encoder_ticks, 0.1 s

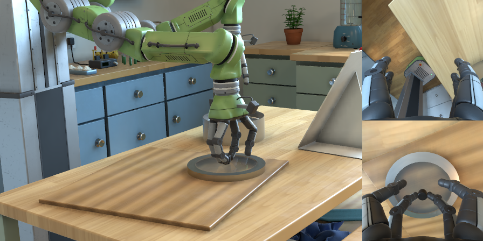R joints 4 44 18 27 146 104 -108, 679 -247 47, 5 -2 -100, -33 -94 0, 60, tips 18 -38 139, 18 38 139, -18 16 149, -18 -17 149. L joints 25 -23 79 59 117 152 -135, 431 360 127, 0 0 -100, 69 -73 0, 126, tips 18 74 147, 18 -74 147, -18 -74 147, -18 74 147. Torso joints 783. Base. Camera 1224 -1503 446, -46 86 -22, 89 46 -5
2099,2549,2250,2358,3714,3233,822,60,18,-38,139,18,38,139,-18,16,149,-18,-17,149,2331,1782,2942,2718,3375,3774,515,126,18,74,147,18,-74,147,-18,-74,147,-18,74,147,783,0,0,2048

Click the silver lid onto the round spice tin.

2098,2542,2270,2362,3704,3255,812,60,18,-38,139,18,38,139,-18,4,145,-18,-4,145,2331,1783,2942,2718,3375,3774,515,126,18,74,147,18,-74,147,-18,-74,147,-18,74,147,783,0,0,2048
